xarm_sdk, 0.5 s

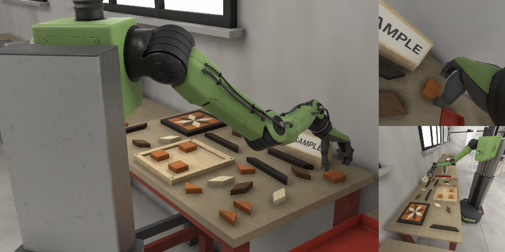R 558 -562 55, -13 -14 -98, 68 -73 2, 65, tips 15 7 125, 24 87 125, 6 87 126, -10 40 66. Base. Camera -826 -476 683, 90 27 -34, 27 -96 -4
arm.set_servo_cartesian([558.0, -561.9, 54.9, 179.0, 11.0, 42.7])
arm.set_gripper_position(578)
arm.move_thumb(15.0, 6.7, 124.6)
arm.move_index(23.8, 87.3, 125.2)
arm.move_middle(6.4, 86.8, 125.6)
arm.move_ring(-9.9, 40.4, 66.1)
base.move(0.0, 0.0, 0.0)

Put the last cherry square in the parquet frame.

arm.set_servo_cartesian([557.6, -561.6, 32.8, 179.6, 9.6, 42.4])
arm.move_thumb(15.0, 6.4, 124.6)
arm.move_index(23.8, 87.6, 125.2)
arm.move_middle(6.4, 87.0, 125.6)
arm.move_ring(-9.9, 40.4, 66.2)
